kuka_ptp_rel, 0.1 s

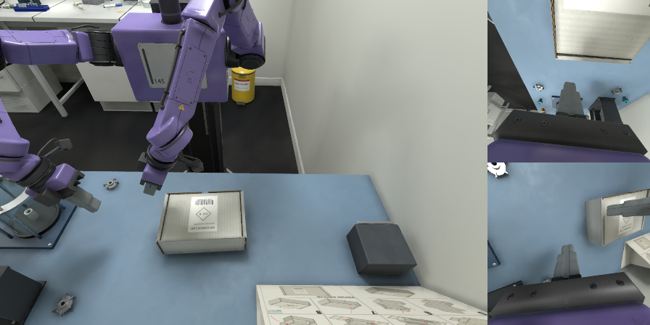R joints 114 42 57 88 -28 -73 47, 555 -149 152, -2 42 -91, -5 90 42, 0. L joints 143 -13 19 97 48 -44 -87, 497 -28 139, 3 -44 -90, 100 -5 6, 0. Torso joints 701. Base. Camera 876 211 655, -68 2 -73, 1 100 2

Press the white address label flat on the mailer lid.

R: PTP_REL {A1 -0.06, A2 -0.02, A3 -0.01, A4 -0.02, A5 -0.04, A6 0.06, A7 -0.03}
L: PTP_REL {A1 -0.94, A2 0.16, A3 -1.51, A4 -1.11, A5 -5.30, A6 -1.40, A7 4.73}
